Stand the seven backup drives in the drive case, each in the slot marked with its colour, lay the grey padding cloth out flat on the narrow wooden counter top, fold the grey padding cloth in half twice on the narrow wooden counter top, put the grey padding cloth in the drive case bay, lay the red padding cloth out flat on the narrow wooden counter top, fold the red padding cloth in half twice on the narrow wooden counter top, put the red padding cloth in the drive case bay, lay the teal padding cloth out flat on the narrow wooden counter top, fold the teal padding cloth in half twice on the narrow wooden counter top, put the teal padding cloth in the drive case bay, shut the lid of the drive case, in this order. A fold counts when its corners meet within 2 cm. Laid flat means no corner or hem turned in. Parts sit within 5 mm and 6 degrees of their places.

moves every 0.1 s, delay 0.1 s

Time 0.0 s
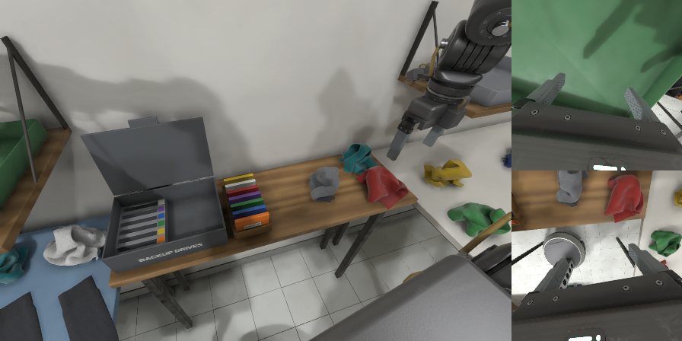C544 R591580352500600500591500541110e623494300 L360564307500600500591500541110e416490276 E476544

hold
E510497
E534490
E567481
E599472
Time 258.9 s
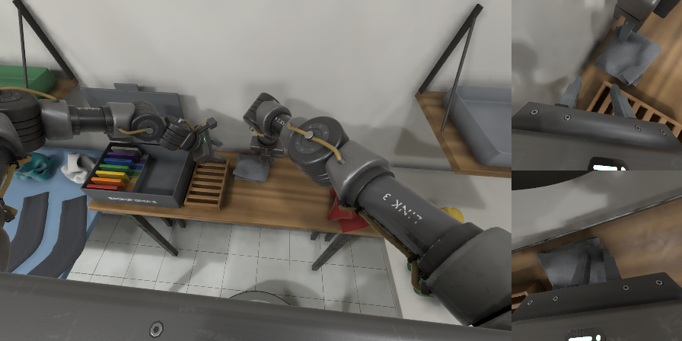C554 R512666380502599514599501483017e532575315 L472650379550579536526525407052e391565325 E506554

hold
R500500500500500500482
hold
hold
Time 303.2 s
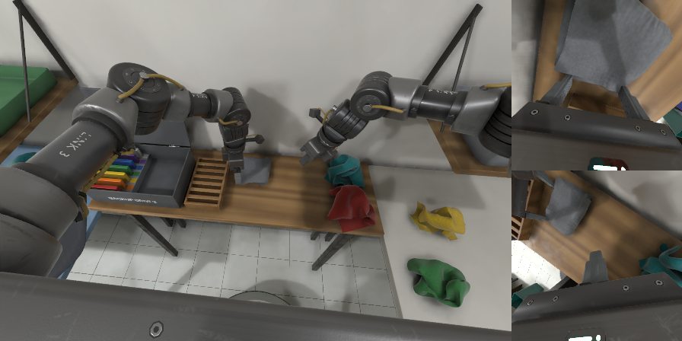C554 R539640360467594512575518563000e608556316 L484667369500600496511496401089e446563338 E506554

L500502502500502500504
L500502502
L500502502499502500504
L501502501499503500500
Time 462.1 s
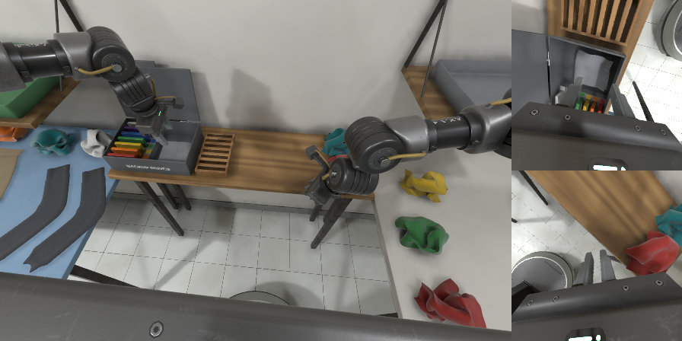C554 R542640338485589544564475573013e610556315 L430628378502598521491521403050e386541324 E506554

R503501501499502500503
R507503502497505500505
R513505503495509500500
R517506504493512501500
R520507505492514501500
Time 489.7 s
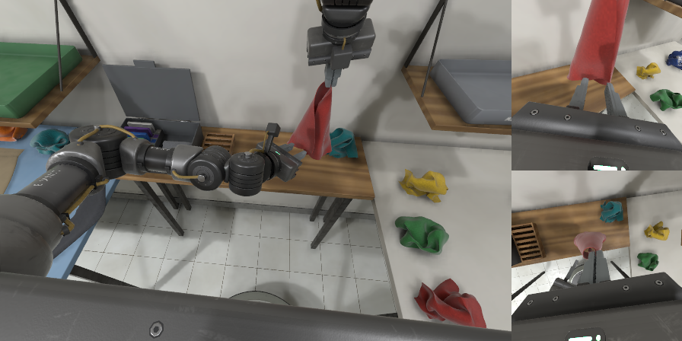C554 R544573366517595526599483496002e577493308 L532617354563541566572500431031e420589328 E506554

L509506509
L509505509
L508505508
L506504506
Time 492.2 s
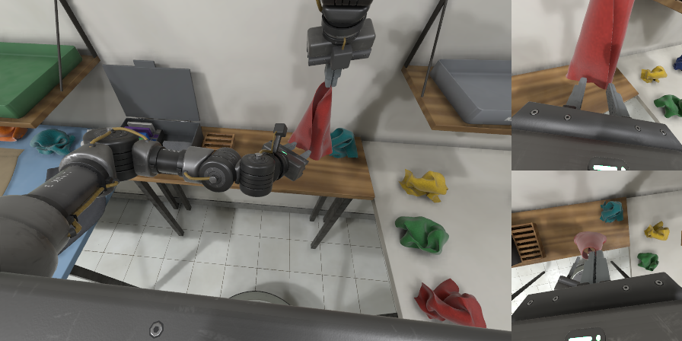C554 R544574366517595526599483496002e577493308 L534618355558543569577500436037e425591328 E506554

L495496493500497501500
L496497495500498500500
hold
hold
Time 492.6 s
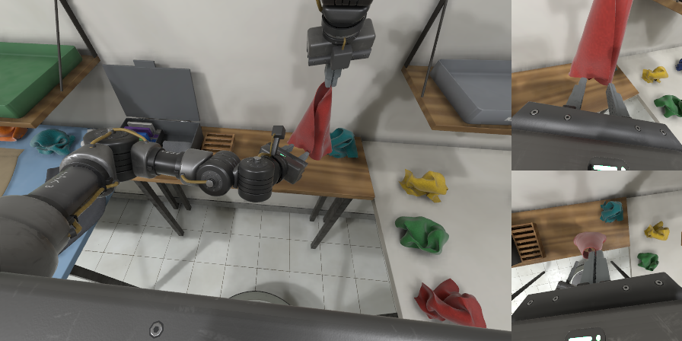C554 R545574366517595526599483496002e577493308 L532617352555544571579500439037e425591328 E506554

hold
hold
hold
hold
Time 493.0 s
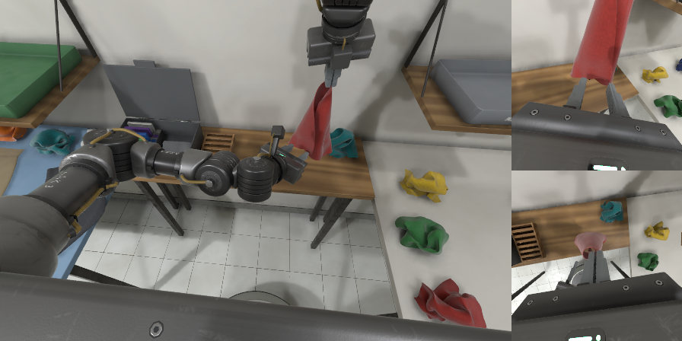C554 R545574366517595526599483496002e577493308 L532617352555544571579500439037e425591328 E506554

hold
hold
hold
hold
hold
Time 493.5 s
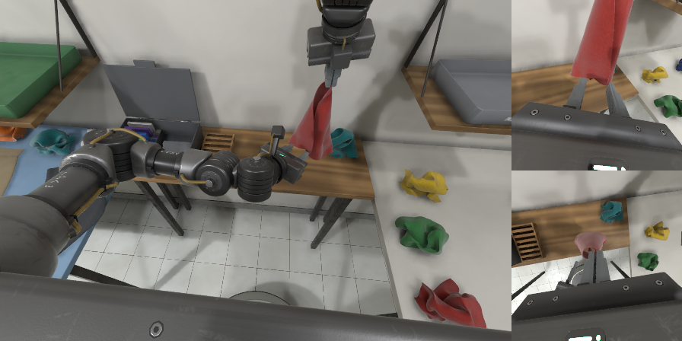C554 R545574366517595526599483496002e577493308 L532617352555544571579500439037e425591328 E506554

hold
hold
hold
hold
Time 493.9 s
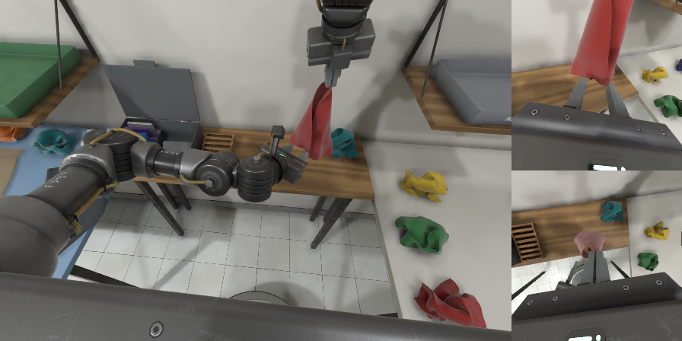C554 R545574366517595526599483496002e577493308 L532617352555544571579500439037e425591328 E506554

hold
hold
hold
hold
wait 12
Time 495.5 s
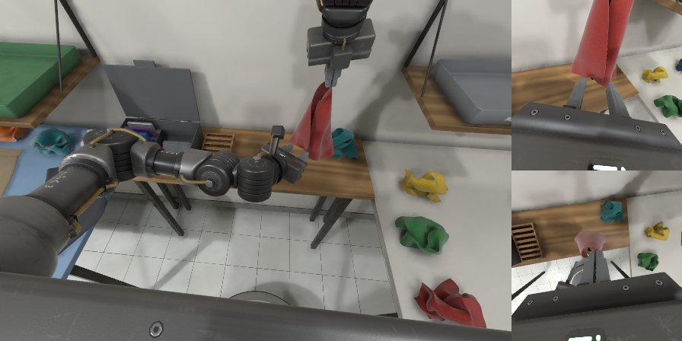C554 R545574366517595526599483496002e577493308 L532617352555544571579500439037e425591328 E506554

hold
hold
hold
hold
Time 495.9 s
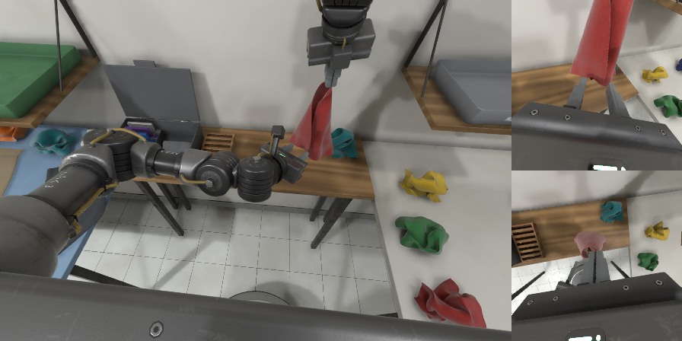C554 R545574366517595526599483496002e577493308 L532617352555544571579500439037e425591328 E506554

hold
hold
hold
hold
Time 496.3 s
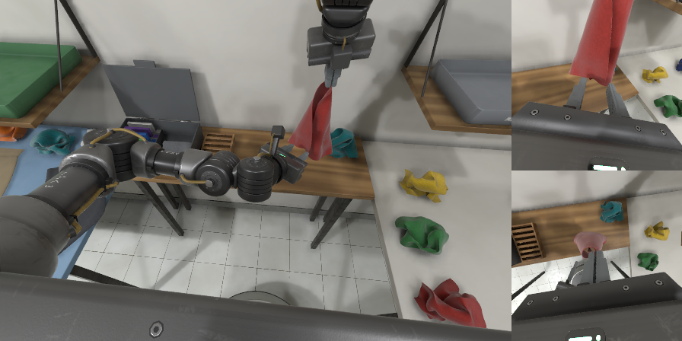C554 R545574366517595526599483496002e577493308 L532617352555544571579500439037e425591328 E506554

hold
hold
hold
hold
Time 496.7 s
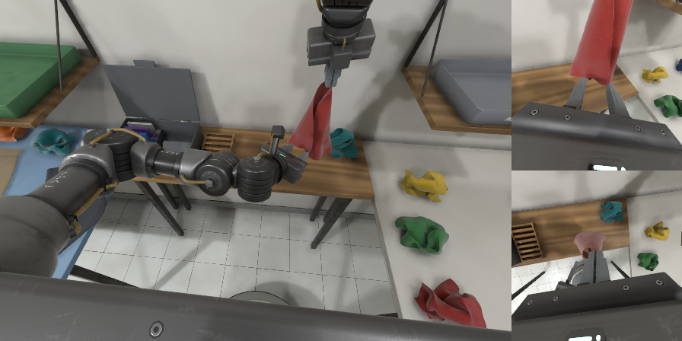C554 R545574366517595526599483496002e577493308 L532617352555544571579500439037e425591328 E506554

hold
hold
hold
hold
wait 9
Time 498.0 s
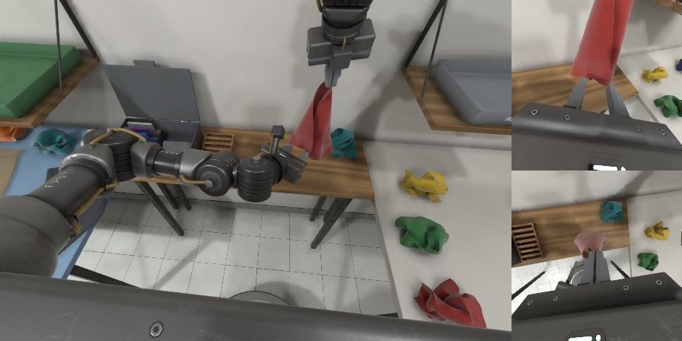C554 R545574366517595526599483496002e577493308 L532617352555544571579500439037e425591328 E506554

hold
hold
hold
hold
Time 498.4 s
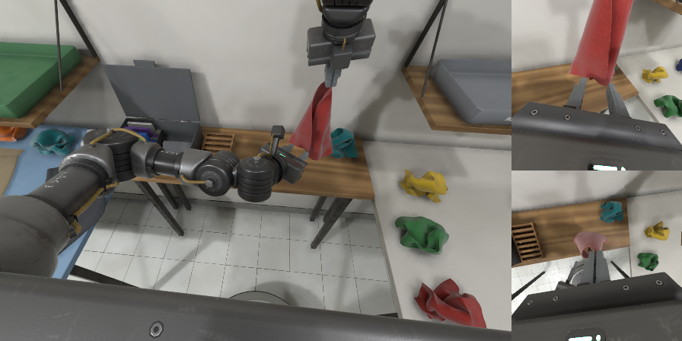C554 R545574366517595526599483496002e577493308 L532617352555544571579500439037e425591328 E506554

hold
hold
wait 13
L502501499
L505501498
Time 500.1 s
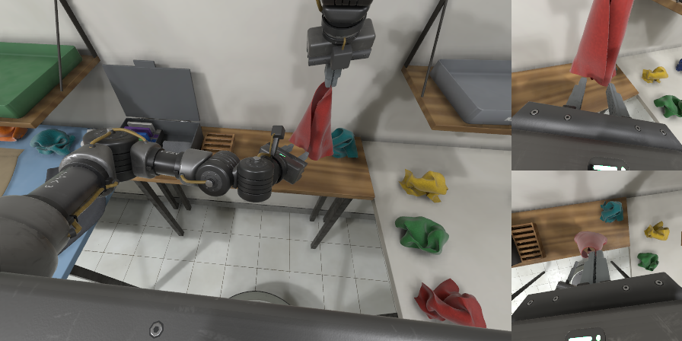C554 R545574366517595526599483496002e577493308 L532617352555544571579500439037e425591328 E506554

L507502498
L508503500
L508505503
L507505506
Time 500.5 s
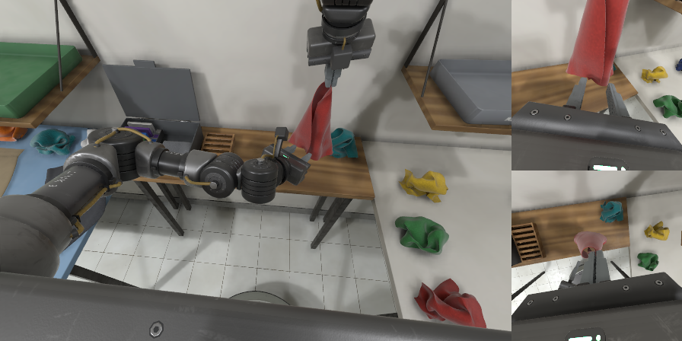C554 R545574366517595526599483496002e577493308 L534618352555543571579500439037e427591328 E506554

L506505508
L506504508
L506505507
L506505507
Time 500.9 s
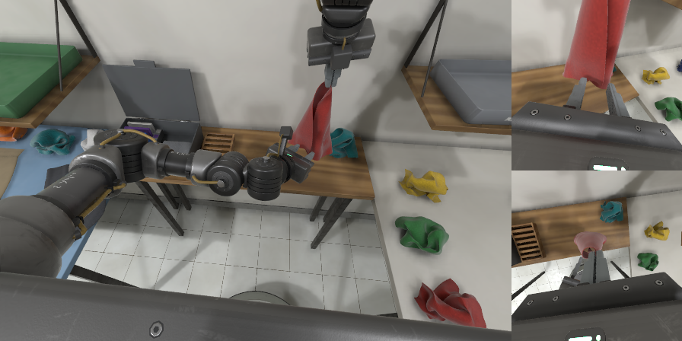C554 R545574366517595526599483496002e577493308 L537620355555544571579500439037e430592328 E506554

L505504507
L504503505
hold
L501500500
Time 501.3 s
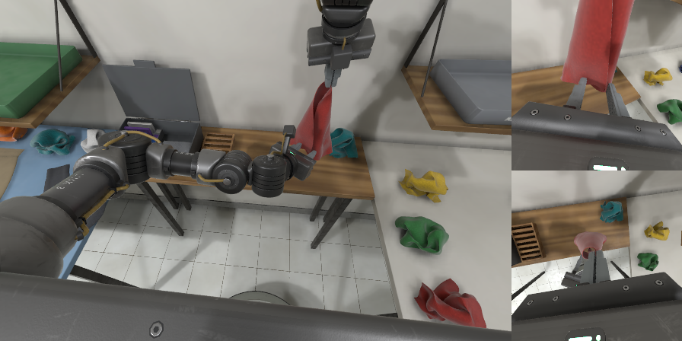C554 R544574366517595526599483496002e577493308 L539622358555544571579500439037e432593328 E506554

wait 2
L501501501500500500491
L502501501500500500481
L502501501
L502501501500500500480
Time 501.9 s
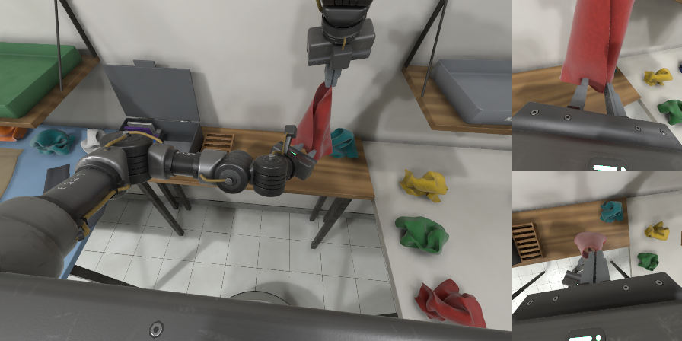C554 R545574366517595526599483496002e577493308 L540622358555544571579500439023e432593328 E506554

Le502498501
L501501500
hold
hold
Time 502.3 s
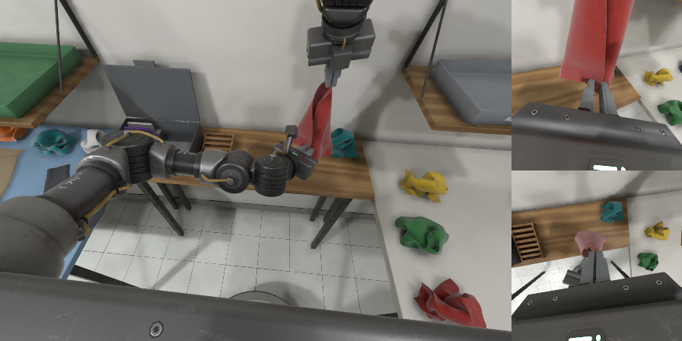C554 R545574366517595526599483496002e577493308 L540622358555544571579500439011e433593328 E506554

hold
L500500500500500500497
hold
hold
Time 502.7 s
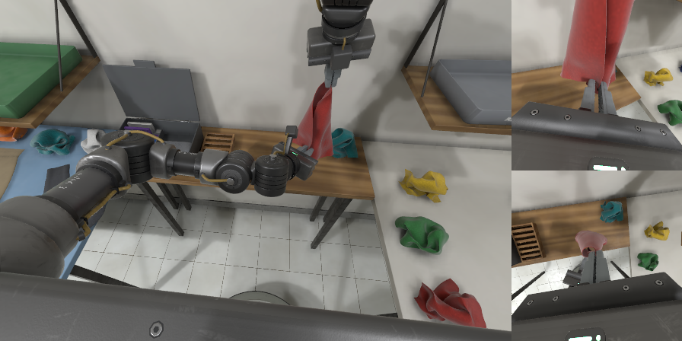C554 R545574366517595526599483496002e577493308 L540622358555544571579500439005e433593328 E506554

hold
L500500500500500500495
hold
hold
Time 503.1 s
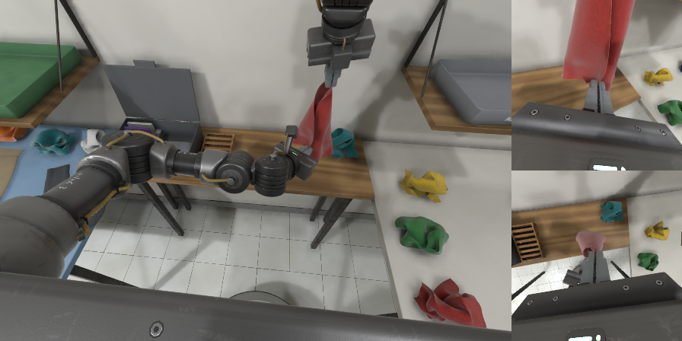C554 R545574366517595526599483496002e577493308 L540623358555544571579500439002e433593328 E506554

hold
hold
hold
hold
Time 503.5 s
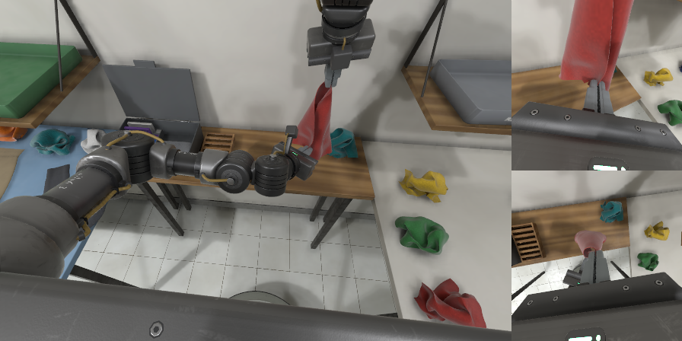C554 R545574366517595526599483496002e577493308 L540623358555544571579500439002e433593328 E506554

hold
R500500499500499500500 L498500500500501501500
R499501498499497500500 L495500499500502502500
R499502496499493499500 L490499498499503504500
R499504495500491499500 L487499498499505506500
R500505493500488499500 L482499498499506507500
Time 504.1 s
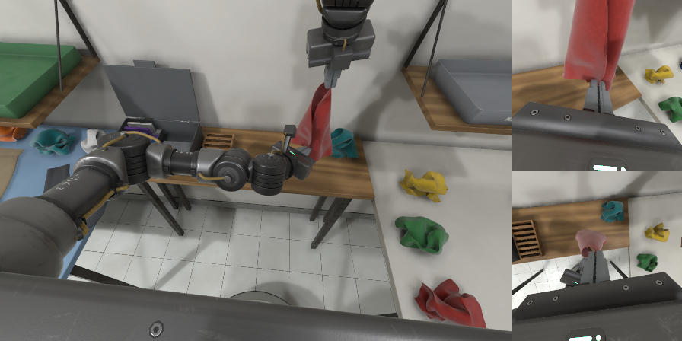C554 R544574365516595526599483501002e577493308 L538622358556545570577502437002e430594327 E506554

R500506492500486499500 L480499497499507508500e482501498
R500506492500486498500 L478500496498508508500
R499506492499486498500 L478499497498508509500
R498507492499486498500 L478500497498508509500
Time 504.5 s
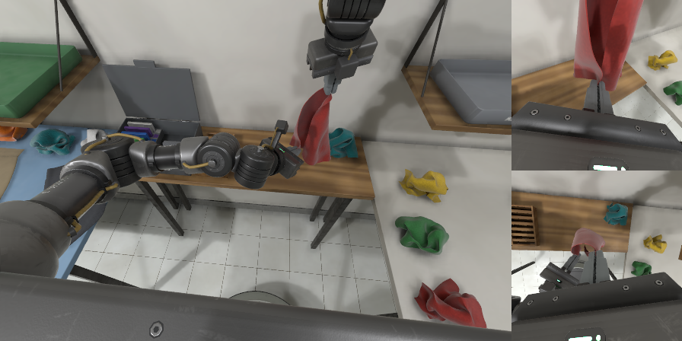C554 R544576363513595529596481519002e582493307 L530622357557552563570509429002e423594326 E506554

R498508491499485499500 L478499497499508509500
R499509490500485499500e510499497 L479498496498508509500
R499510490500485499500 L479497495498507509500
R498511489500485498500 L478497495498508509500
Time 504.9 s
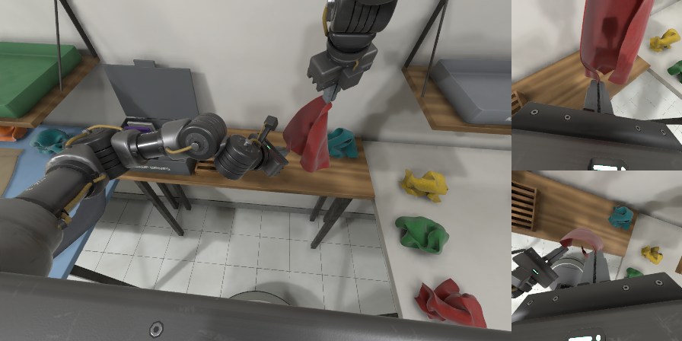C554 R544579359509595531590479538002e586493306 L522621355557560556560515422002e418589327 E506554

R497512489499486498500 L477497495498508509500
R497512490499486499500 L477496495498508509500
R497512490499485499500 L477496494499508509500
R498513489500485499500 L478497494499508508500
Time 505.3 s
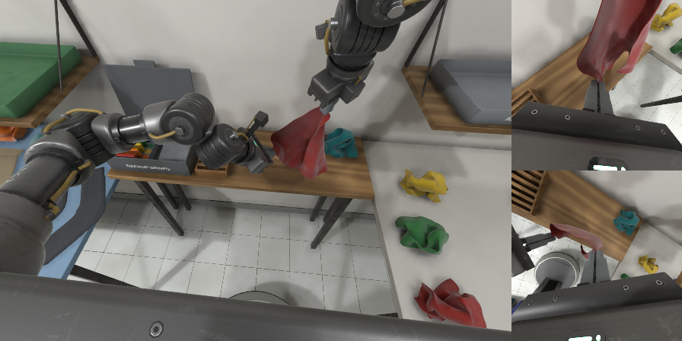C554 R542584355505595531580477556002e589495306 L512620353555568548549520415002e413581330 E506554

R498513489500486498500 L480496494499508508500
R497514488500486498500 L481495494498508509500
R496515489499485498500e503504502 L482494495498507509500e494475505
R496516490499485499500 L483493495498507509500e493470506
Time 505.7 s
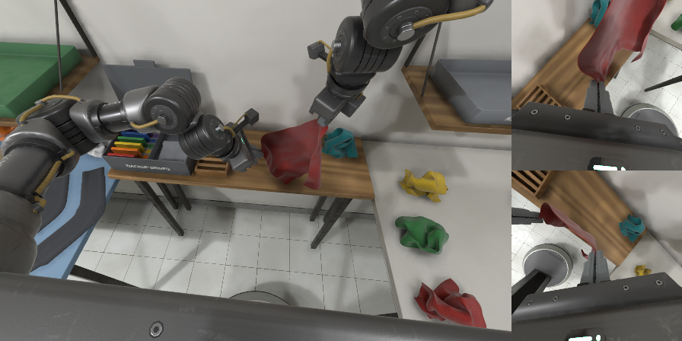C554 R541590351501595532566476571002e592497307 L504618351552575541537524410002e408573331 E506554

R497516490499486499500 L484493494499508509500e493467505
R497516489500486499500 L485493493499508509500e493465505
R497516489500485498500 L486493493498508508500e497466502
R497517489500485498500 L487493494498508508500e497466502
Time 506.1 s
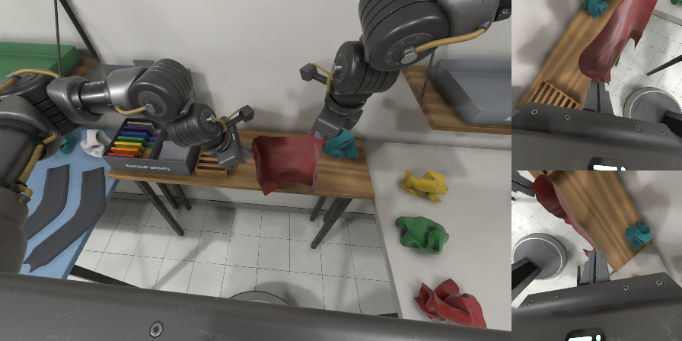C554 R540597346496595531547475584002e593501309 L496615348545583534523526406002e404557333 E506554

R496518490500485498500 L489493494498508509500e502467503
R496519490499486499500 L491493494498508509500e506471503
R497518491499486499500 L493493494498508509500e506473502
R498518491500487499500 L494494494499507508500e507477502
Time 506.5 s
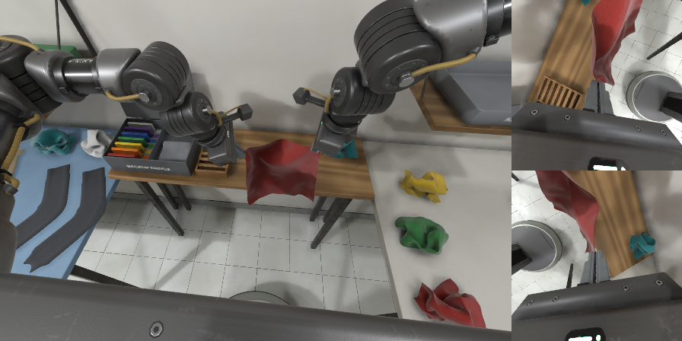C554 R538604342492595529531474592002e594504311 L492613346539588528511526404002e405548334 E506554

R497514493500489499500 L495494495499506506500e507480501
R497511494500492499500 L496496496499504504500e505486500
R498508496500494499500 L497499497499503503500
R499503498 L499498499500502502500
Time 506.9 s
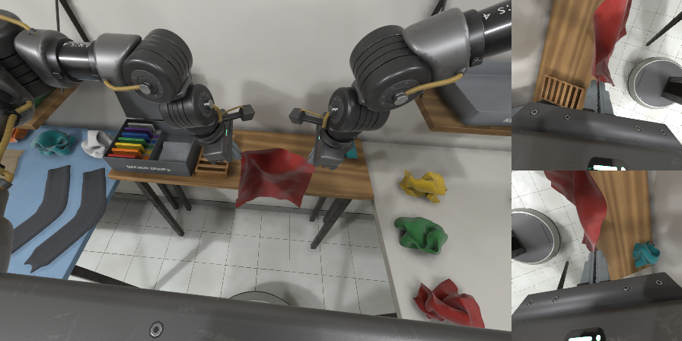C554 R537611339489596527516474595002e594509313 L490612344533591523500525403002e407540334 E506554

hold
hold
hold
hold
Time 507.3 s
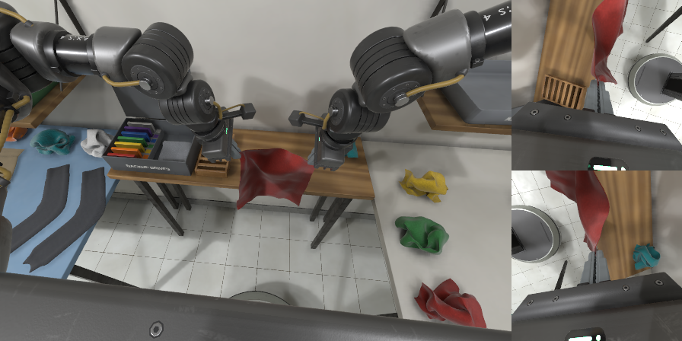C554 R537611339489596527513474596002e595509313 L490611344532592523498525403002e408539334 E506554

hold
hold
hold
hold
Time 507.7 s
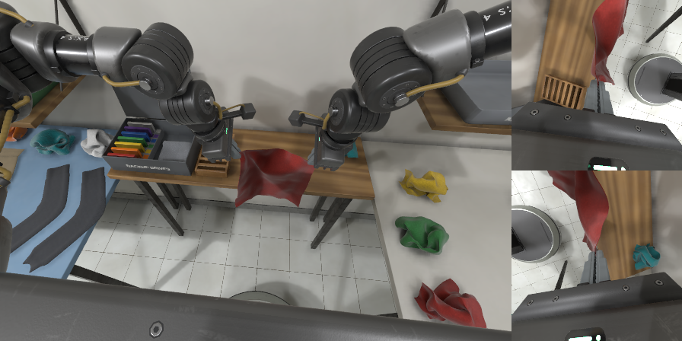C554 R537611339489596527513474596002e595509313 L490611344532592523498525403002e408539334 E506554

hold
hold
hold
hold
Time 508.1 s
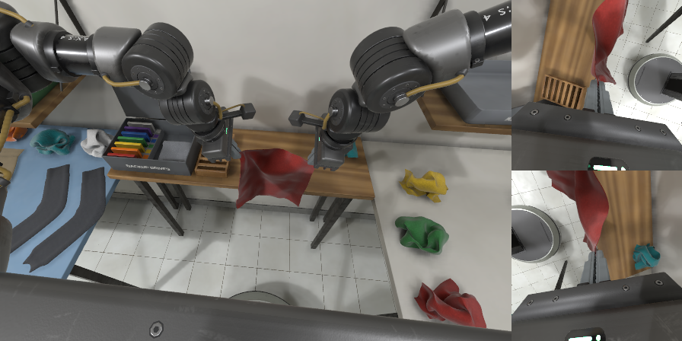C554 R537611339489596527513474596002e595509313 L490611344532592523498525403002e408539334 E506554

R500501500 L500501500
R500505500 L500505500
R501510500 L499510501500500501500
R501518501 L498519501500500502500
R501525502 L497526502500500504500
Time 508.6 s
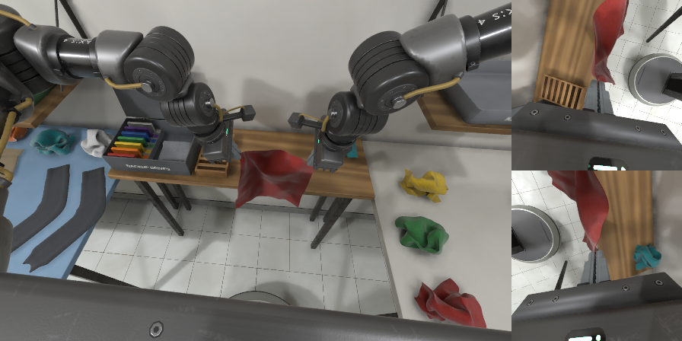C554 R537613339489596527513474596002e595511314 L489612344532592523498525403002e408540334 E506554

R502531503 L497530503501500504500
R502533503 L497532503501500504500
R502532502e497527509 L497533502501500504500
R501532502e497525508 L497532503501500504500
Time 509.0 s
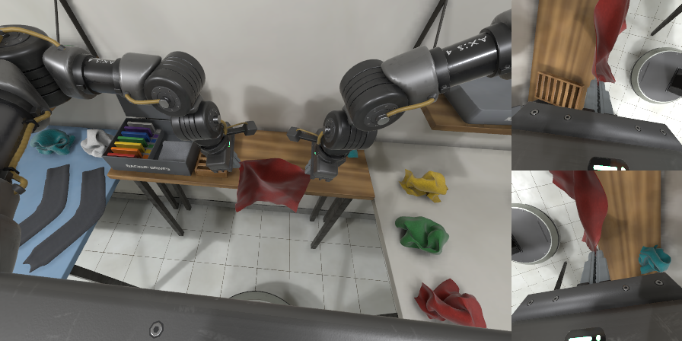C554 R538625340489596527513475596002e594521318 L488624345527593523497525403002e411548335 E506554

R501531504501500500500 L498531504501500503500
R501530506502500500500e501532506 L499530505502500502500
R501528507503500500500e506535504 L500528507503500501500
R502526508504500500500 L501526509504500500500
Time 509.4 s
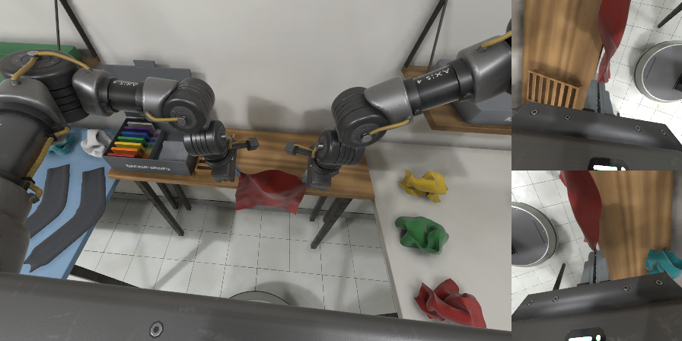C554 R538637342489595528513473596002e594532321 L487637347522594525496526404002e414557336 E506554

R502523511504501500500 L501523511504499499500
R502520514504501500500 L501521514503499499500
R501517518504500499500 L501517518503499499500
R502514521504500499500e502519500 L502514521504499500500e503509499
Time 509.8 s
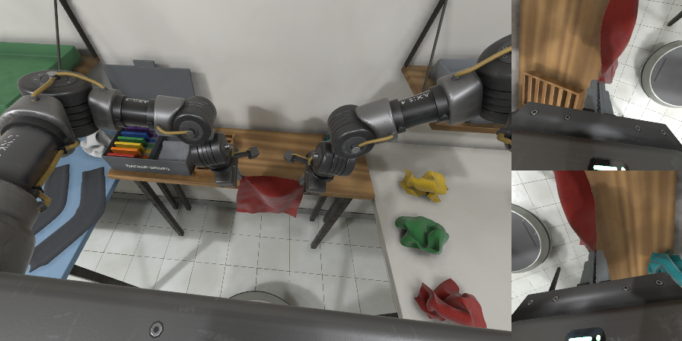C554 R539647346490594533514469594002e595543322 L488647351523593529497531405002e413565335 E506554

R502513523504501500500e505522499 L502512523504499500500e503505500
R503511524503501500500e503518499 L503511524504500499500
R503509524503500500500 L503509524504500499500
R502507525503500500500 L502507525
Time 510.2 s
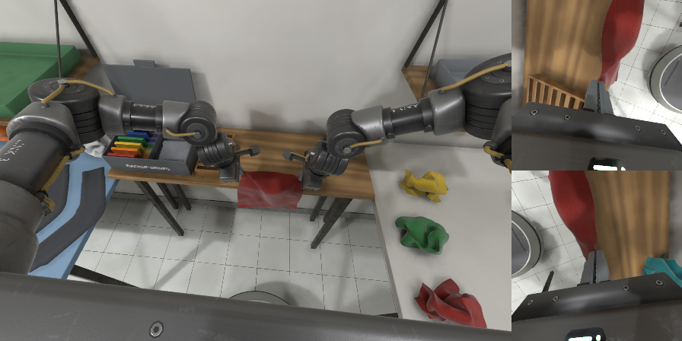C554 R540653355491592537514464592002e595551321 L489652360523591534498535406002e414568334 E506554

R502506525503500500500 L502506525503499500500
R502506526503500500500 L503505525
R503505526503500500500 L503505525503499500500
R503505526503501500500 L502504526
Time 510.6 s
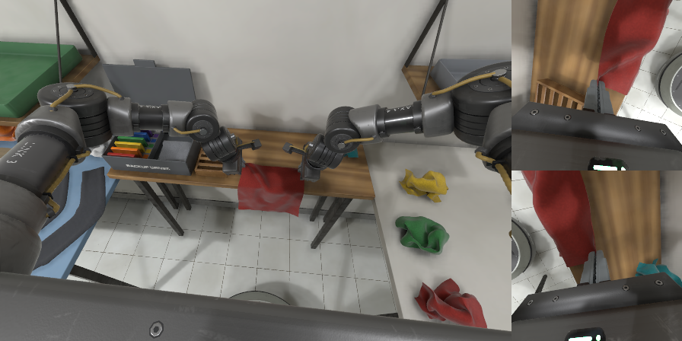C554 R541656365491591541514461591002e595554322 L490655370523590537499538408002e417570334 E506554

R502505525e492504502 L502505525503500499500
R502504525502500499500e488503503 L503505526
R502504526503500499500 L502505526503500500500
R503505526 L502505526503499500500
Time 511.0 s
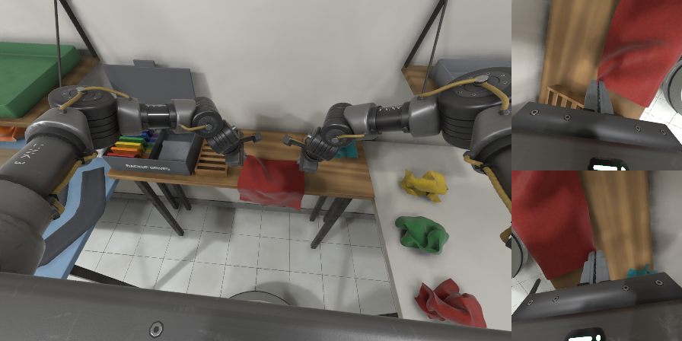C554 R542658376491590543515458590002e591557323 L491658381523589540500541409002e420571335 E506554

R503505526503500500500 L503505525
R503505525503500500500 L503505525502499500500
R502505524 L503504524502500500500e517501502
R502504524502501500500 L502504524502500500500e516501501
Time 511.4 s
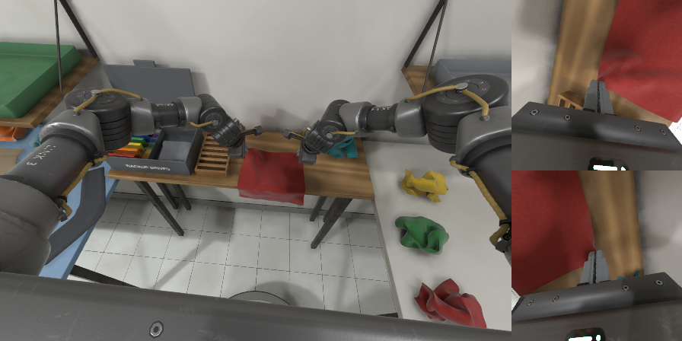C554 R543660387492588546515455588002e587560323 L492660392523587543500544410002e426573335 E506554

R502504521e491514499 L502503522502500499500e515502501
R502504518 L501505519
R503504516 L502504516
R502504516 L502503516
